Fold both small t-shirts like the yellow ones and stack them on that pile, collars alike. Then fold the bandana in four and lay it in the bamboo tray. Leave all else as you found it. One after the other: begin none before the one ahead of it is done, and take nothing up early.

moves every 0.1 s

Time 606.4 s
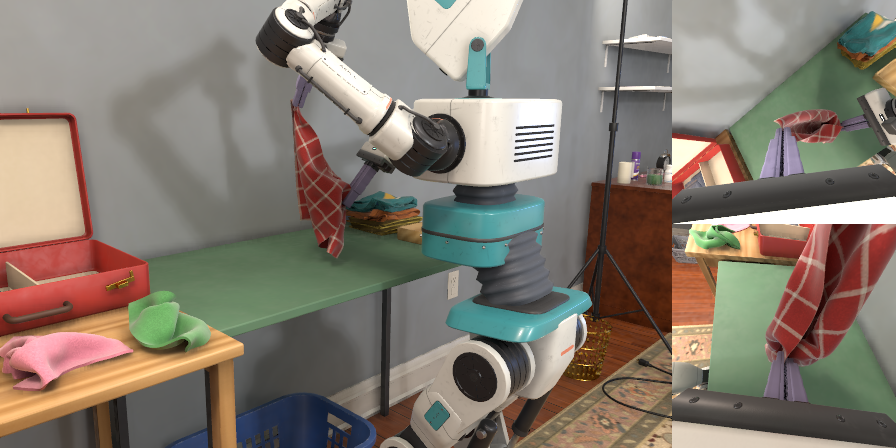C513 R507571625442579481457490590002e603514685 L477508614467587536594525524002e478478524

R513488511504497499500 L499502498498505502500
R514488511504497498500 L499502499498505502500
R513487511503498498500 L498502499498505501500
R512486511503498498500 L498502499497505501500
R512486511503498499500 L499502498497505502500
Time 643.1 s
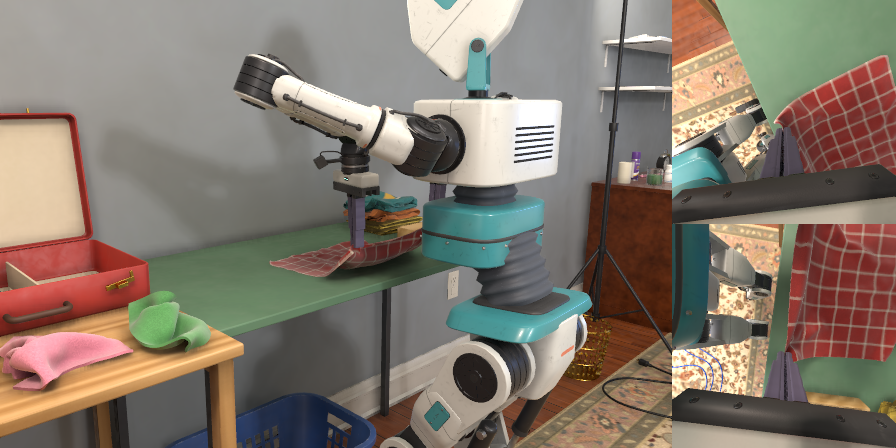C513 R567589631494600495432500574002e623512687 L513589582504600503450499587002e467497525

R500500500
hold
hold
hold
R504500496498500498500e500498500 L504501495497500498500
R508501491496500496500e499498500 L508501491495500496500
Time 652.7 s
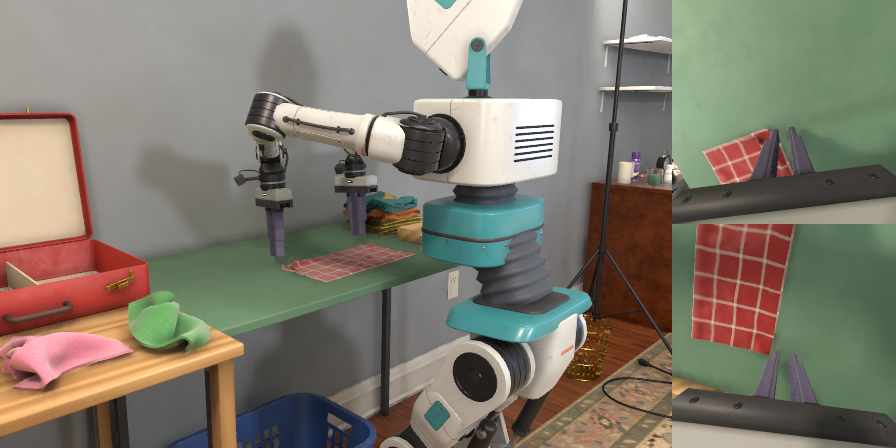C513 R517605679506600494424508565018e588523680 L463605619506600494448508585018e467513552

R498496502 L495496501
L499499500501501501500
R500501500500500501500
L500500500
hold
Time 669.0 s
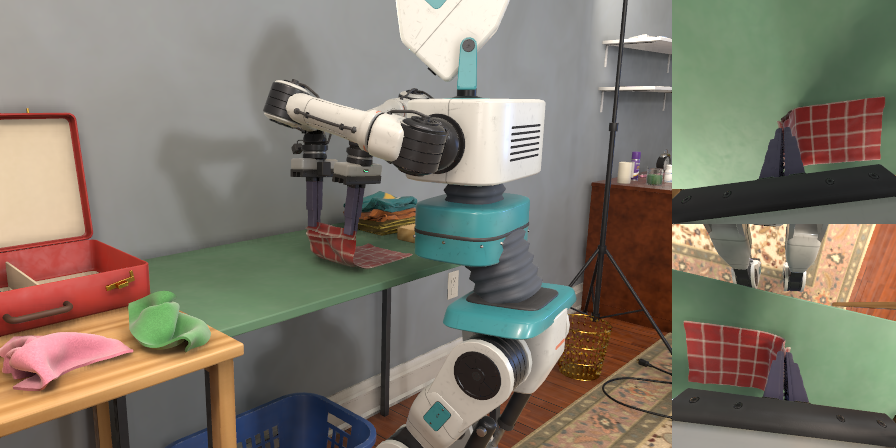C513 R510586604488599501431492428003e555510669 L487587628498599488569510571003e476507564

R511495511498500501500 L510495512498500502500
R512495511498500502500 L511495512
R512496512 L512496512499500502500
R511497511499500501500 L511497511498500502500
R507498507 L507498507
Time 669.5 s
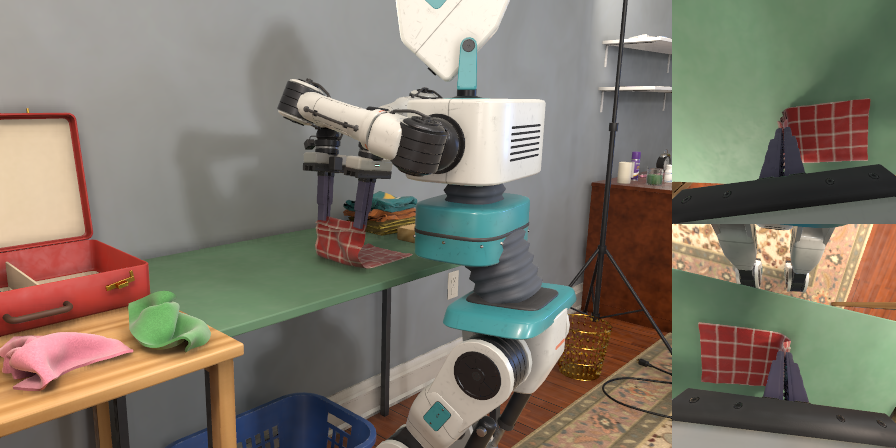C513 R516584611485599498432488428003e563509677 L493584635495599484569515571003e483507572

hold
hold
R500501500500500500500
hold
hold
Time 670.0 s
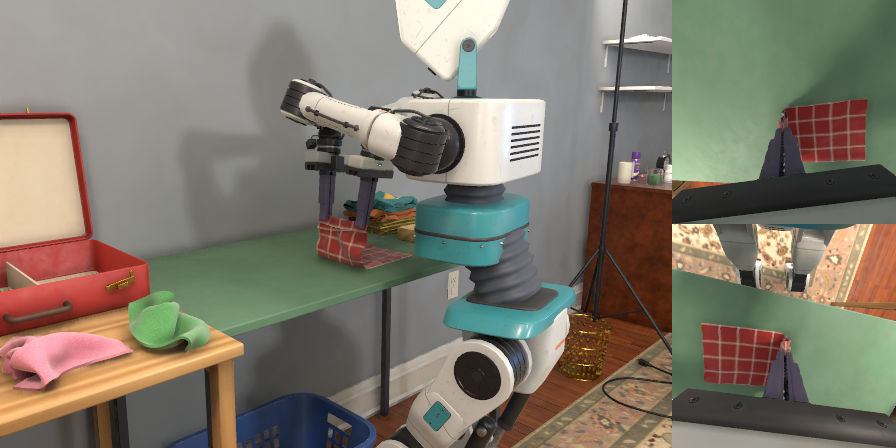C513 R517584611485599498432488428003e564509678 L494584635495599484569515571003e483507573

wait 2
R499500499 L499500499 B500500499
B500500497
R499500499500499500500 L499500499 B500500495
R499500499 L498500498500499500500 B500500493
R499500498 L497500497 B500500492
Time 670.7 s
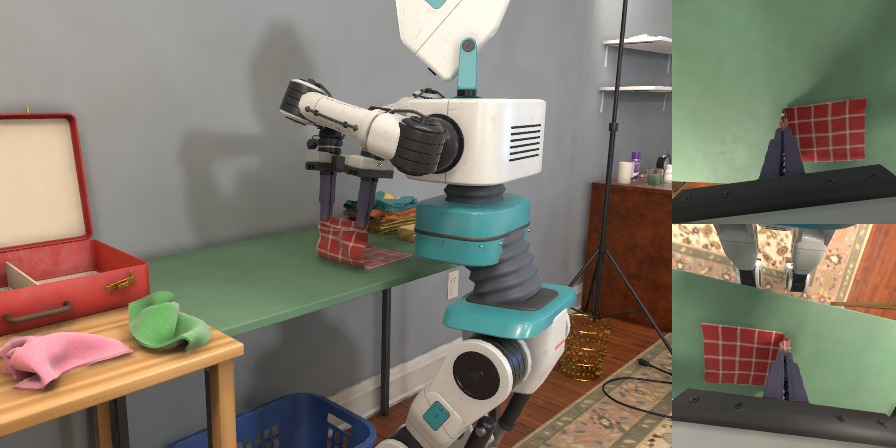C513 R517584612485599498431488428003e565510678 L494584636495599484570515570003e483506574

R498500497500499500500 L497500496500499500500 B500500490
R497500496500498500500 L496500495500498500500 B500500488
R497500495499498500500 L495500494500498500500 B500500486
R496500494499498501500 L494500492500498500500 B500500485
R495500493500497501500 L493500491500497500500 B500500484
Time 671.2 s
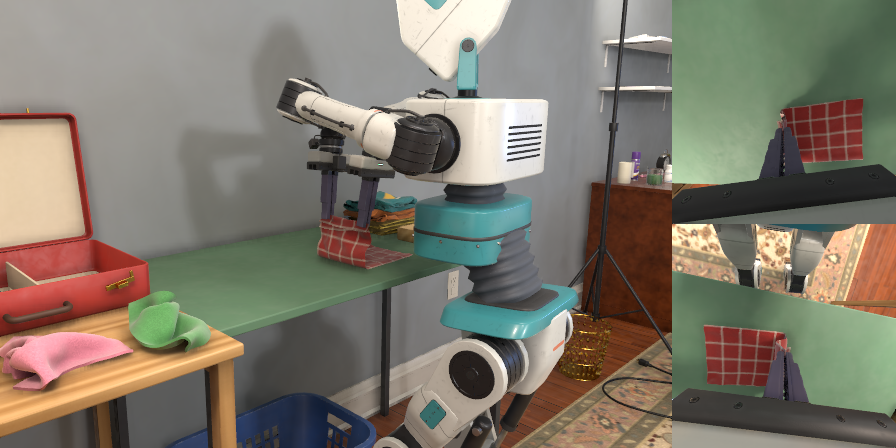C513 R518584613484599497430487430003e569510677 L495584637495599485571515569003e481506575

R495500493500497500500 L492500490500497500500 B500500482
R494500492500497500500 L492501490499497500500 B500500481
R494500492500496500500 L492500490499497500500 B500500480
R494500491500496500500 L491500488500496500500 B500500479
R494500490500496500500 L490500487500496500500 B500500478
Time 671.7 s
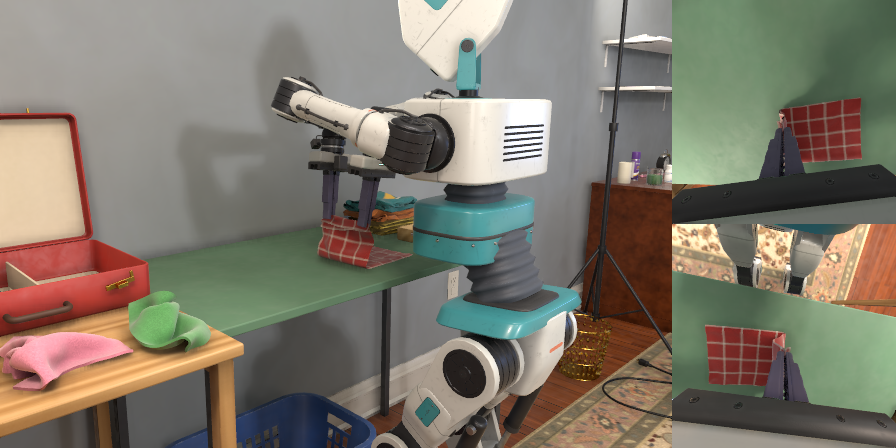C513 R518584613485599498430487430003e573510675 L496584638494599484571515569003e477505578

R493500490500496500500 L489500486500496500500 B500500477
R492500490500496500500 L489500486500496500500e491494486 B500500476
R492499490500495500500 L488500486500495500500 B500500476
R492499489500495501500 L488500485499495500500 B500500476
R492500488500495501500 L488500485499495500500 B500500476
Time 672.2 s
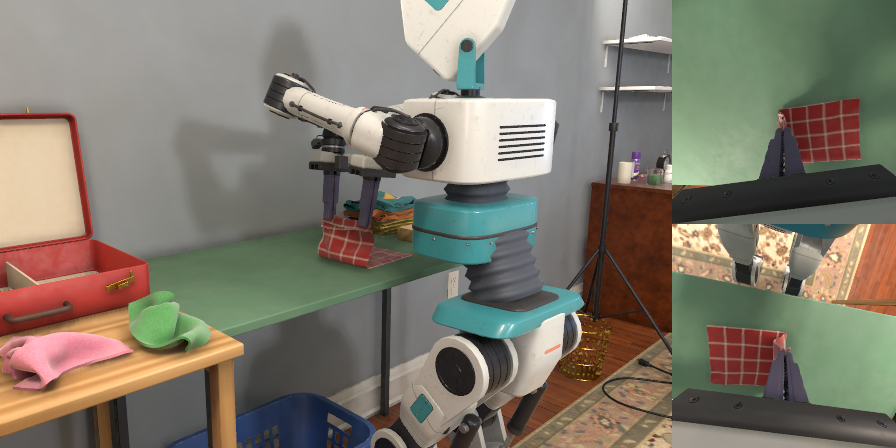C513 R519584614485599498429488430003e578510672 L496584639495599485572515568003e473503580

R492500488500495500500 L487500485500495500500 B500500476
R492500488499495500500 L487500485500496500500 B500500477
R491500489499496500500 L488500485500496500500 B500500477
R492500489500496500500 L488500485499495500500 B500500477
R492500489500495500500 L488500485499495500500 B500500478
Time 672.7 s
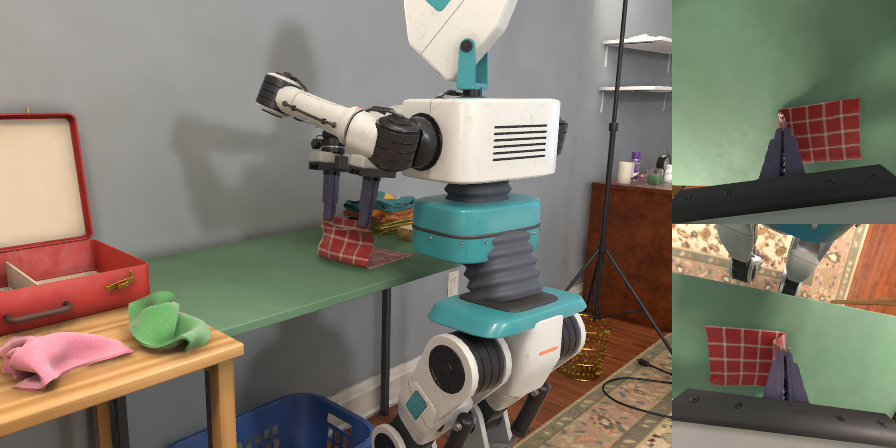C513 R518584614485599498429487431003e582511668 L496584639495599484572515568003e469503582

R492500489500495501500 L489500485500496500500 B500500479
R492500490500496501500 L489500486500496501500 B500500480
R493500490500496500500 L489499487500495501500 B500500481
R493500491500496500500 L489499487499496500500 B500500483
R494500491500496500500 L490500488499496500500 B500500484
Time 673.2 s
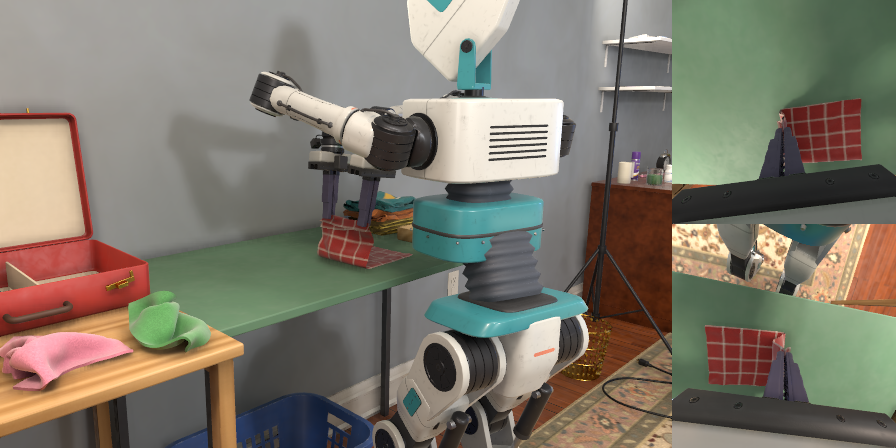C513 R518584613485599498430487430003e584512665 L495584638494599484571515569003e465502583

R494500491500496500500 L491501489500497500500 B500500485
R495500492500497500500 L492500490500497500500 B500500487
R495500493500497500500 L493500490500497500500 B500500488
R495500494500497500500 L493500491500497500500 B500500490
R496500495 L494500493500498500500 B500500492
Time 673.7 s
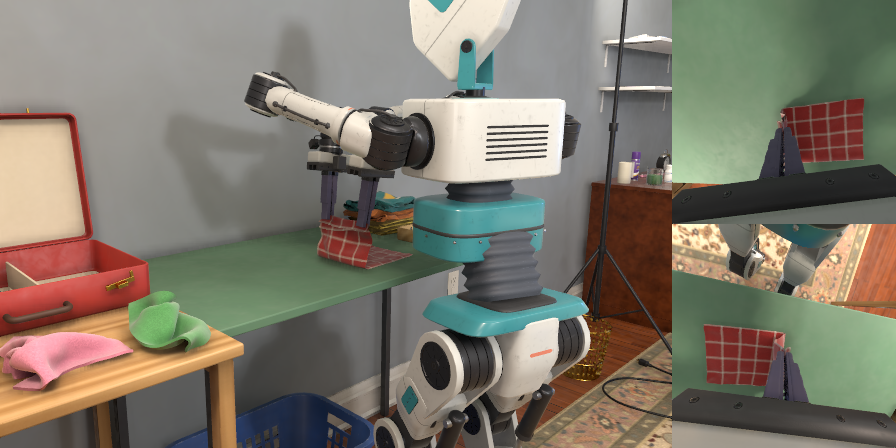C513 R517584612485599498431488429003e585512662 L495584637495599484570515570003e462502583

R497500495500498500500 L495500494500498500500 B500500494
R497500496 L496500495 B500500496
R498500497500499500500 L496500496500499500500 B500500498
R498500498500499500500 L497500497
R499500498 L498500497500499500500
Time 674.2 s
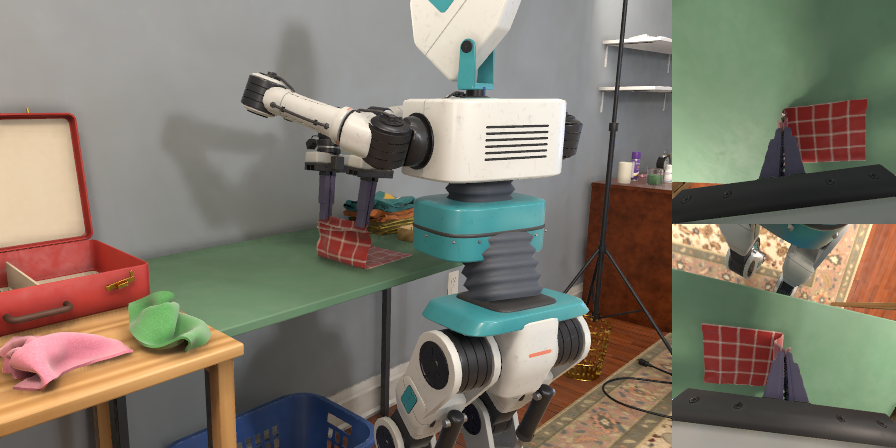C513 R517584611485599497432488428003e585512660 L493584635495599485569515570003e461503582

R499500498
L499500499
hold
hold
hold
hold
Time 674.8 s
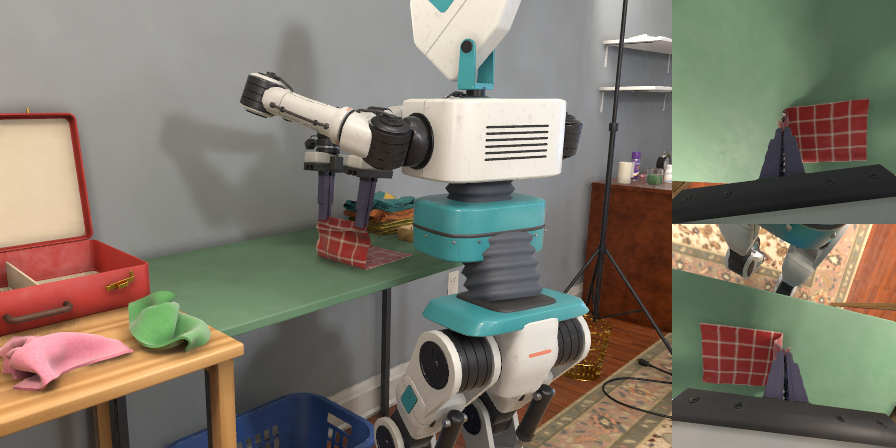C513 R516584611485599497432488428003e585512660 L493584635495599485569515571003e460503581

R505500505499500501500 L505500506499500501500
R510501511498500502500 L511501511498500502500
R512501514497500503500 L513501513498500503500
R512502513497500503500 L512502513499501503500
R511502511498500502500 L511502512499501502500
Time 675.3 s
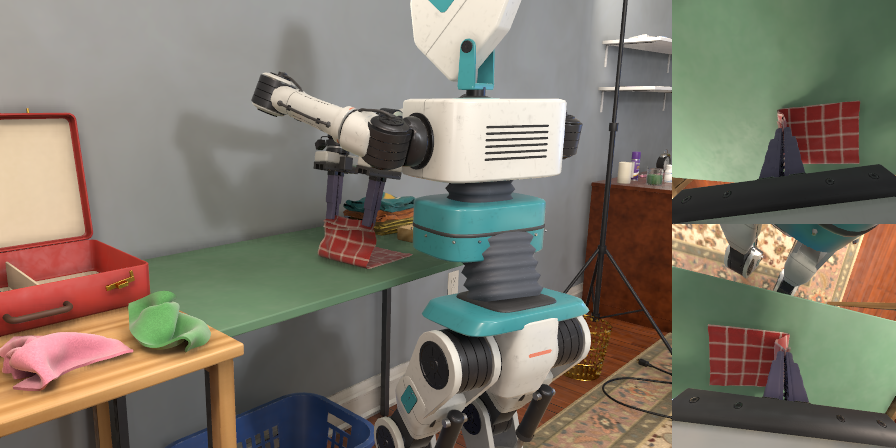C513 R521584616481598494432482428003e593514667 L498584640491598482569519570003e465502589

R511503511498500502500 L511503512498500502500
R511503511498500502500 L511503511498500502500
R511504511497500502500 L511503511498500503500
R510504510497500502500 L510503510499500503500
R509504510498500502500 L509504510499501502500
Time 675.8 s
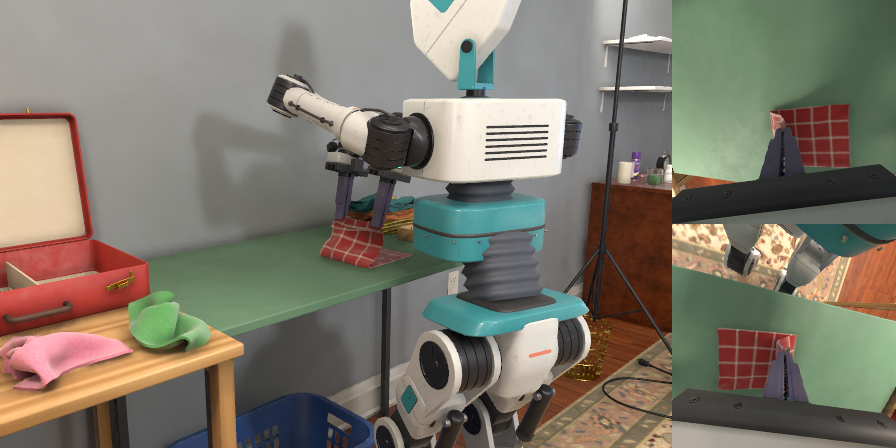C513 R528586622476597489433476429003e604517673 L504586646486597478568525569003e473503599

R509504510498500503500 L508504510498501502500
R509505510498500503500 L508504509497500503500
R509506509497500503500 L509506509498500503500
R508507508497500502500 L508508508498500503500
R508508509498500502500 L507508508498500503500
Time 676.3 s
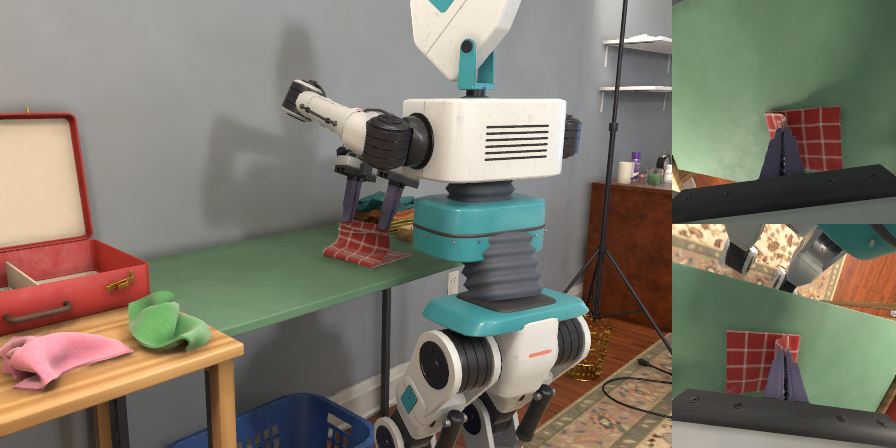C513 R532589628471595485435469431003e615522677 L509590651482595474567532568003e481506607

R508509509498499503500 L507508508498500503500
R508509508497499503500 L507509508498500503500
R507510508497500502500 L507510508498500503500
R507510507498500502500 L507510507498501502500
R507510507498500503500 L507510507498501502500
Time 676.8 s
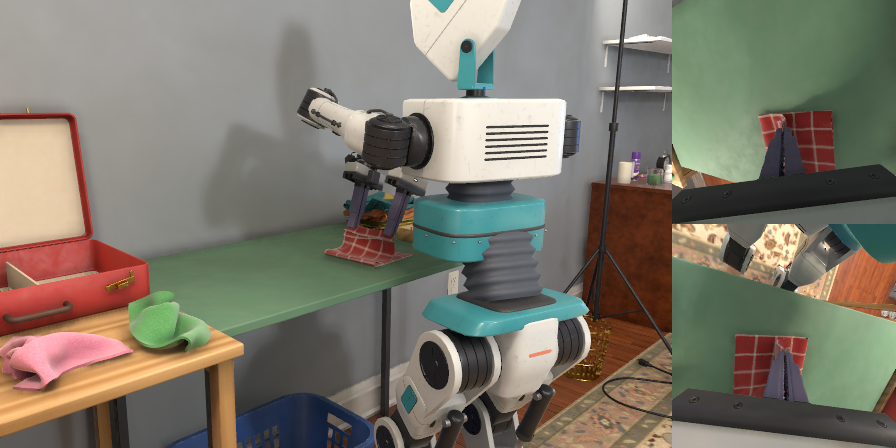C513 R536595632467592480437463432003e625527679 L513595655477592470565538566003e490510614

R507510507498500503500 L507510507498500503500
R507510507498500502500 L506511507498500503500
R506511507498500502500 L505511506498500502500
R506512507498500502500 L505511506498500502500
R506512506498500502500 L506512507498500502500
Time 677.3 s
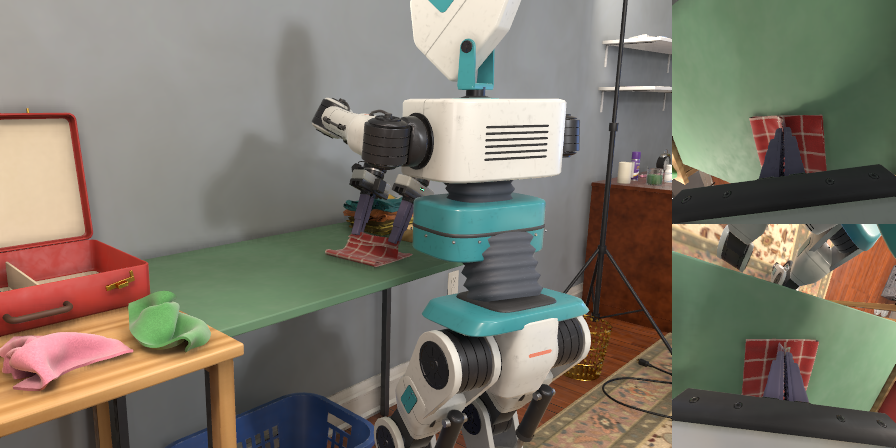C513 R540601636463590477439458433003e634533679 L516601659473590466563543564003e499516619

R506512506498500502500 L506513506499501502500
R506512506498500502500 L505513505499501502500
R505512505498500502500 L505512505499500502500
R503508503 L503507503499500502500
hold
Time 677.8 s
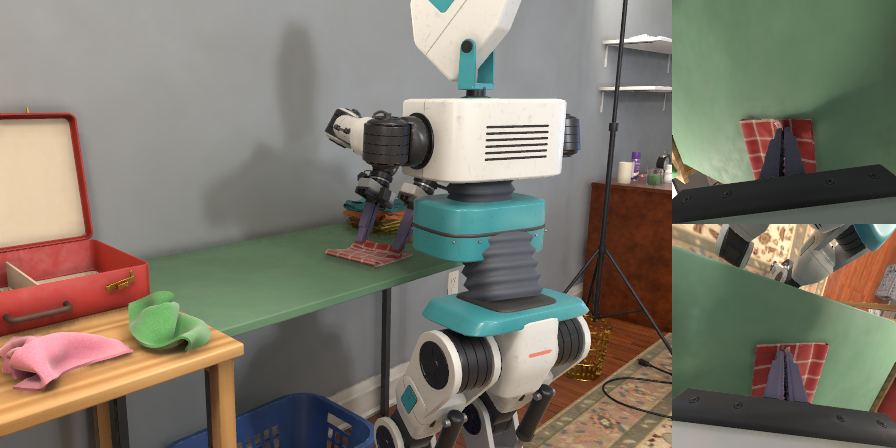C513 R542606638460588474440454435003e640537678 L518606661470588464562547563003e507523622

L500500500500500500500
hold
hold
R500500501501500499515 L500500501501500498514
R500500502503500497509 L500500501503500496509
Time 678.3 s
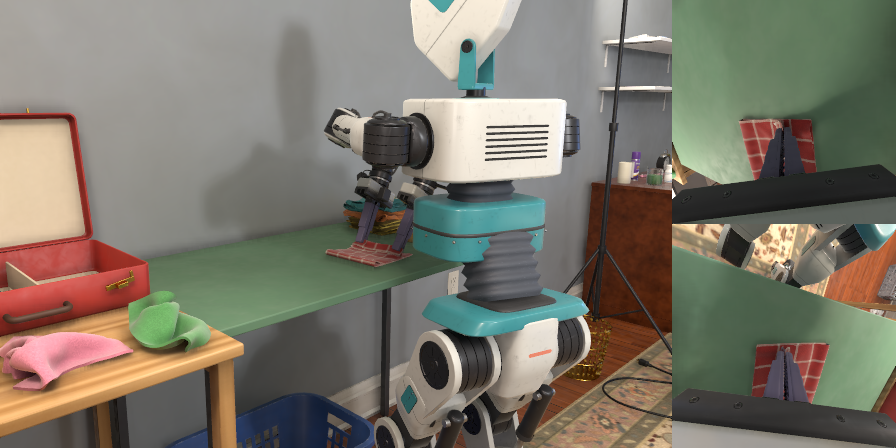C513 R542606638461589476439456434003e640537678 L518606662472589465563545563003e506522622

R500500501504500496500 L500499501504500496500
R501499501504500496514 L501499500504500495514
R501499501505500495500 L501500500505499494500
R500500500506500493510 L500500500506499493510
R499500499507501492500 L499500500507500492500
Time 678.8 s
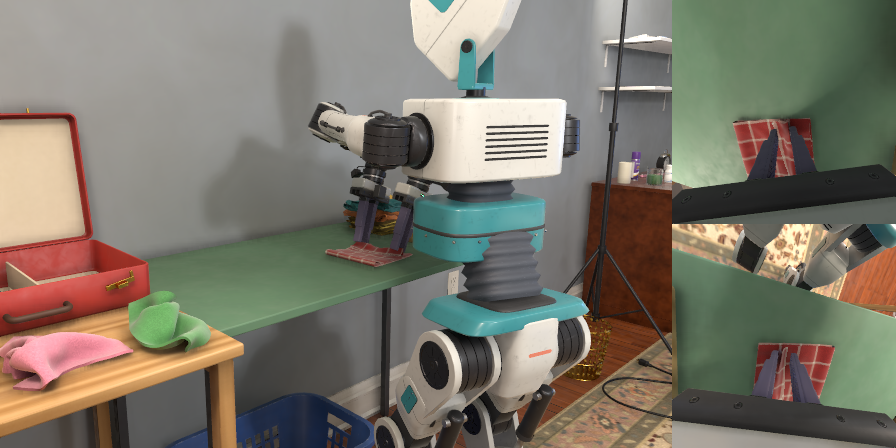C513 R542606639471594484435469430022e632533679 L518606662482595474567531567022e496519618

R499500499508501492504e475486500 L500500500507500492504
R500500500508501493500 L500500499506499493500
R500500500507500493504 L499500499506499493504
R499501499507500492500 L499500499507500492500
R499500499506501492500 L499500499507500492500
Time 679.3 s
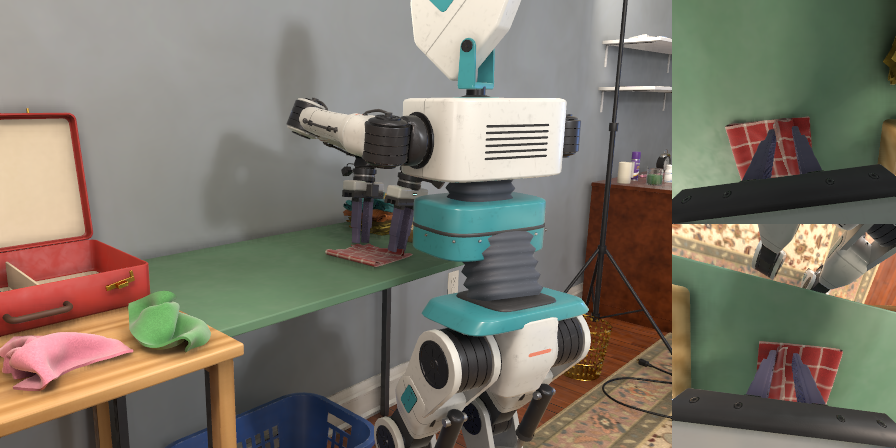C513 R542606638485599498432488428030e618527677 L518606661496599486570512571030e483516611

R500500499504500496500
hold
R500500500500500500500 L501500501500500500500
hold
hold
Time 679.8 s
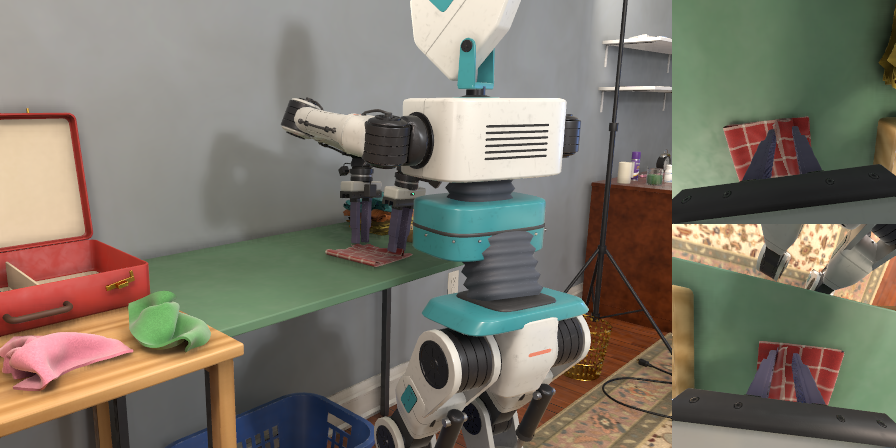C513 R542606638487599500431491428030e614526676 L518606661499599489570509571030e480516609

hold
hold
R499501499503500497500 L497501497503500497500
R499501497505500494500 L495502495505500494500
R498501495506501493500 L494501494506499493500
R498501496506501493500 L495501495506499494500
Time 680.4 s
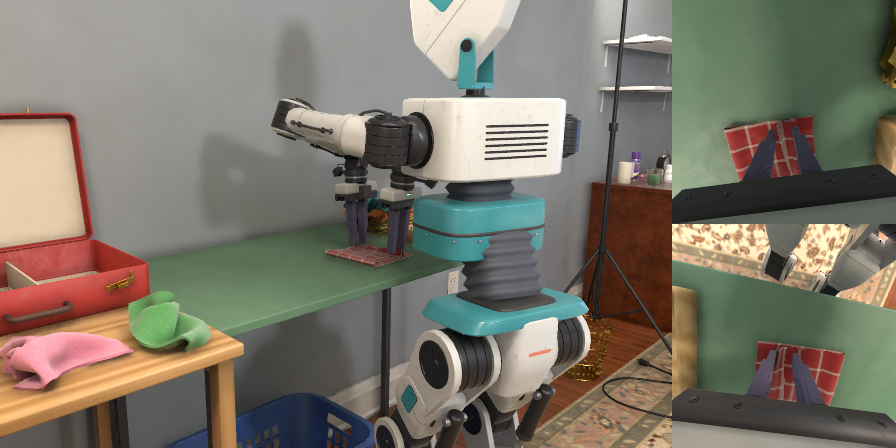C513 R541607637494600506430500428030e606525674 L516607659505600495570500572030e473517603

R499503498506500494500 L497503497506500495500
R499505499505500495500 L499505498504500495500
R499505500504501496500 L500506499503500495500
R500505500503500496500 L500505500504500496500e493502492
R503503502502500498500 L503503502
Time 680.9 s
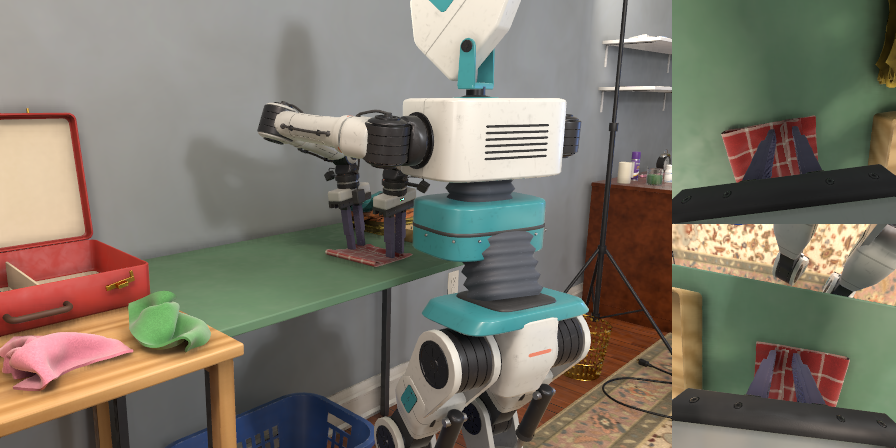C513 R541609636504599515431513429030e597524670 L516609659514599504569487571030e467518597

R505501504 L505501505
R506500506 L507500507
R505501506 L506501507
R505501506 L506501506
R505500505 L506500506
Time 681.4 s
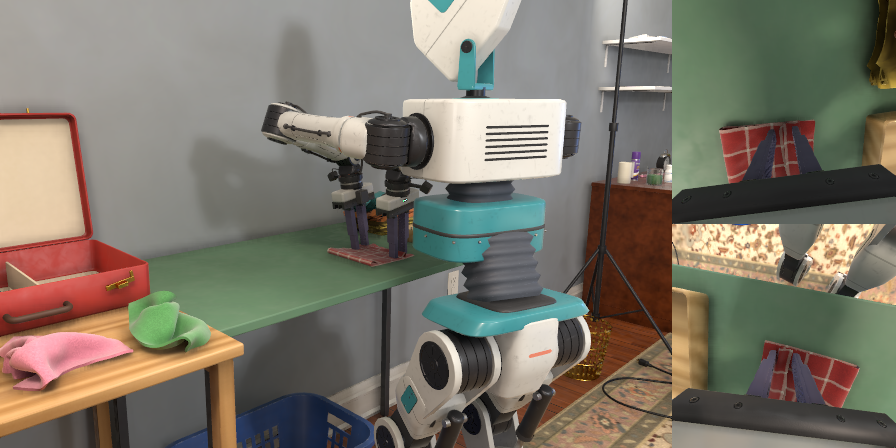C513 R544609639504599516431514429030e600524671 L519609662514599504569487571030e469519600

R505500505 L506500506
R505500505 L505500505
R505500505 L505500505
R505500505 L505500505
R505500505 L505500505
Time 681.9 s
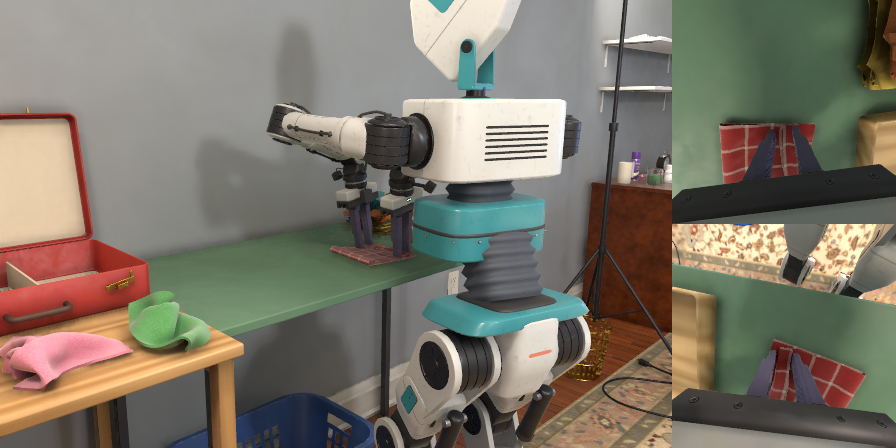C513 R546609642504599516431514429030e603524673 L522609665514599504569487571030e472519603

R505500505 L505500505
R505500505 L505500505
R505500505 L505500505
R504500505 L505500506
R504500506 L505500506
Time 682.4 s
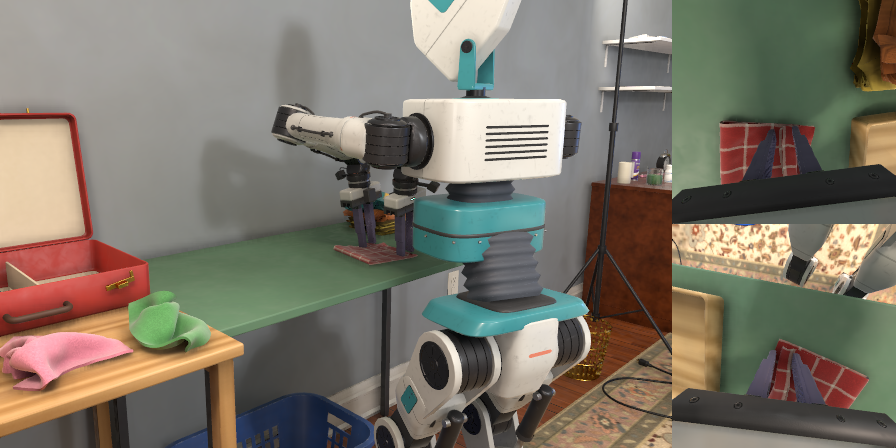C513 R549609644504599516431514429030e607523674 L524609668514599504569487571030e475520605

R505500506 L505500505
R505500505 L505501505
R505500504 L505501505
R505500505 L506500506
R505500505 L506500506
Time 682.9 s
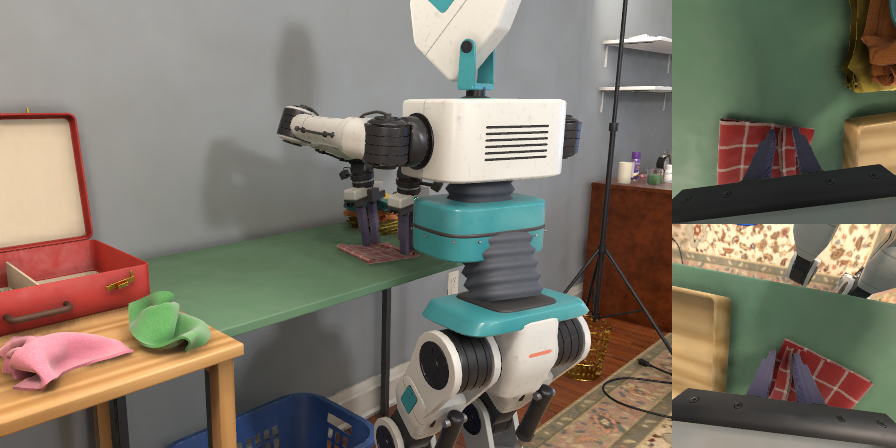C513 R552609647504599516431514429030e610523675 L527609670514599504569487571030e478521608

R504500505 L505500505
R504498504499500500500 L504498504
R504495504499500501500 L503496504499500501500
R503494503499500502500 L503494504498500502500
R503495503499500502500 L504494503
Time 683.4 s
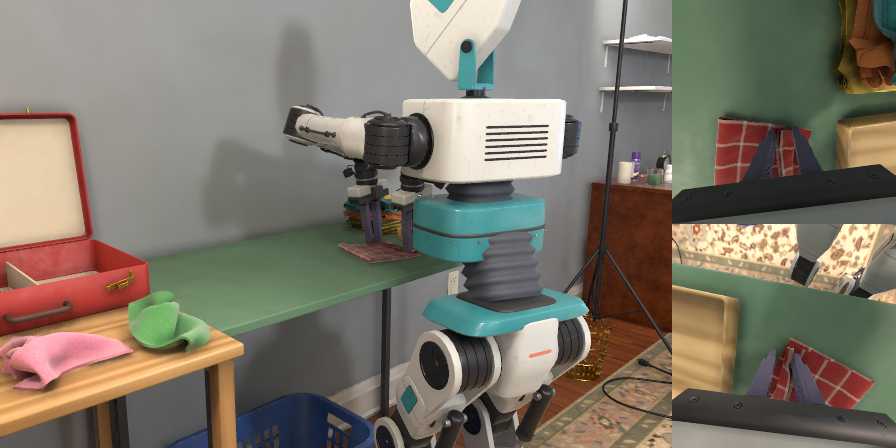C513 R554608650502599514430512429030e615522677 L529608673513599502569489571030e481520610

R501497502499500501500
L500499500
R500500500
hold
hold
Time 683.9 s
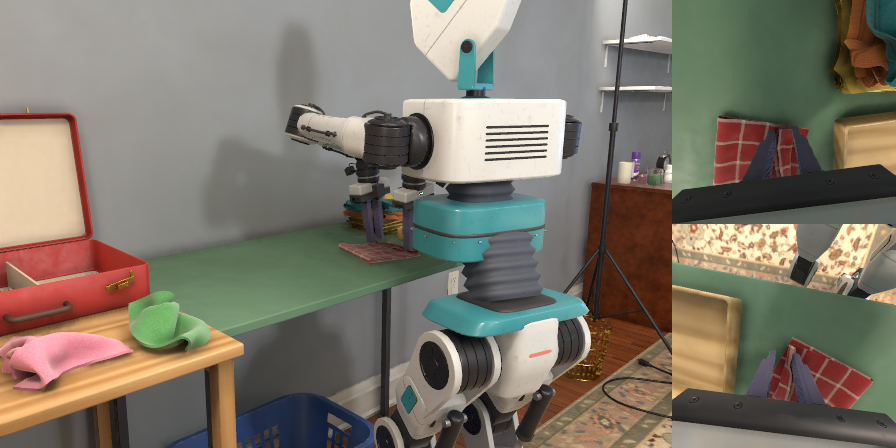C513 R554607650502599514430511429030e617522677 L530607673513599502569489571030e482520611

R498494498499503500500 L498495499499503501500
R496488496499505501500 L495490498499505501500
R494488495499506502500 L495489497500506501500
R494492495500507502495 L495492496500507501495
R493496494500508501500 L496496496500507501500
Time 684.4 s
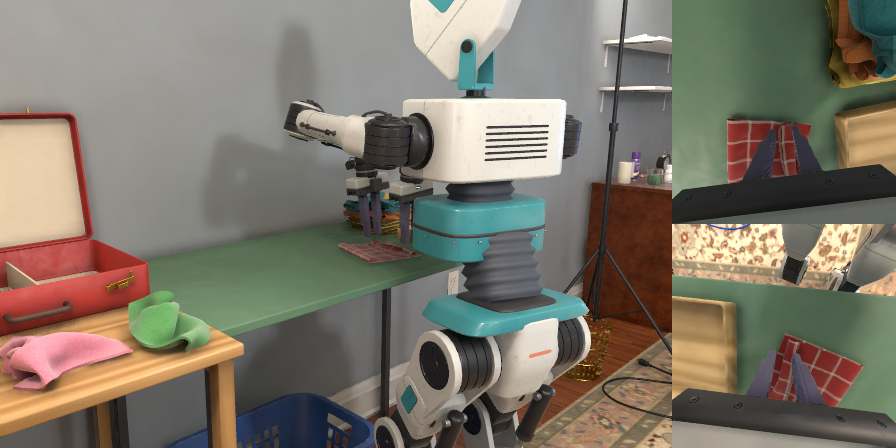C513 R552602648500599512423508437030e615520677 L528603672511599501576491564030e481518610

R491499493499508501490 L496500495499508501489
R489501491499507501500 L496501494499508502500
R489501490500507501494e485497495 L497501494500507502494
R489501490500508501500e485498495 L497500494500508501500
R489501491500508501496 L497500495500508501495
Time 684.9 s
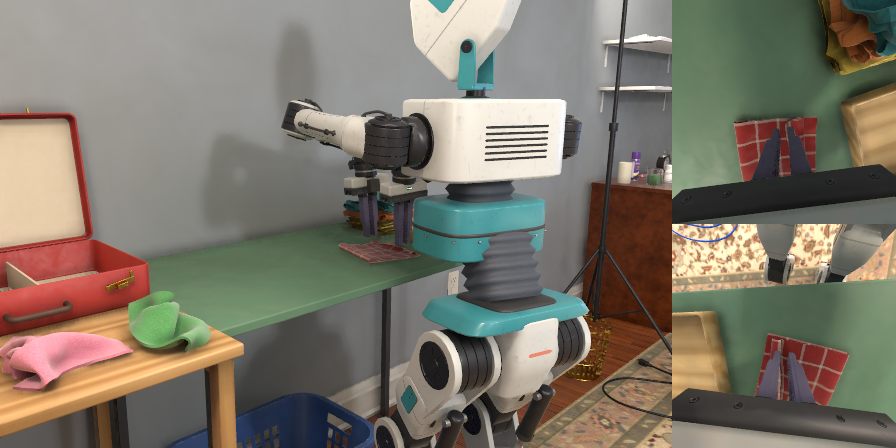C513 R546602643501599512414507449010e608520675 L526603669508600499585494552008e480517609

R491501493500507501500 L498501496499508501500
R493502494500507501500 L498502496499507501500
R495505496 L498504497500504501500
R496508498500501501500 L497508498
R497512499 L497512499
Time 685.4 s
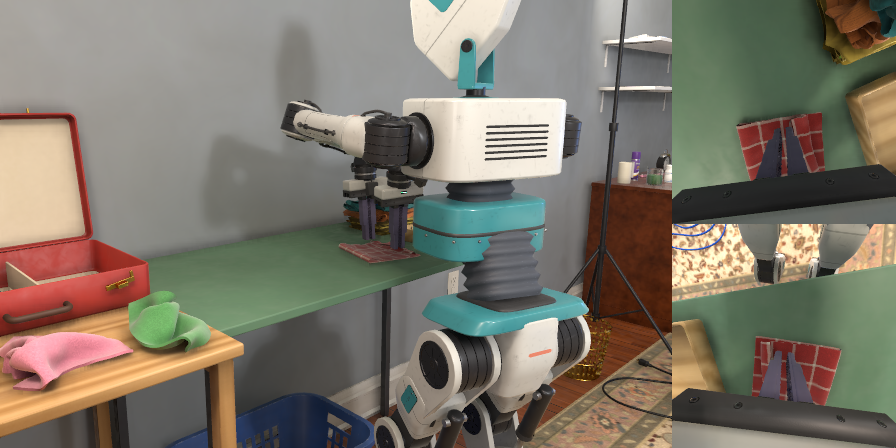C513 R543605641500599512410506456010e604522673 L525605667507600497589495545008e480518609

R498514499500500500503 L497514499500500500503
R499510499500500500503 L498509500500500500503
R499503500500500500503 L500503500500500500503
R500500500500500500503 L501500500500500500503
R500500500500500500503 L500500500500500500496
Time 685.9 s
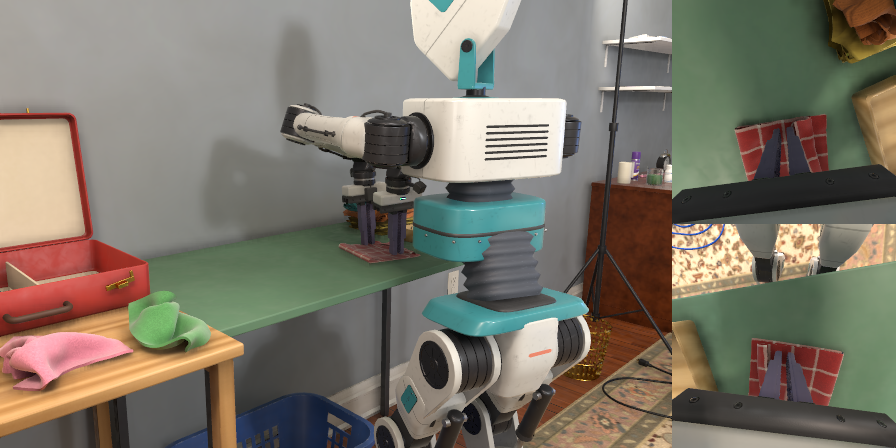C513 R542609640501599512410506456010e603524673 L524609667507600497589495545011e479520609

R500500500500500501503
R500500500500500501503
R500500500500500500495
hold
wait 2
R500501500 L500501500
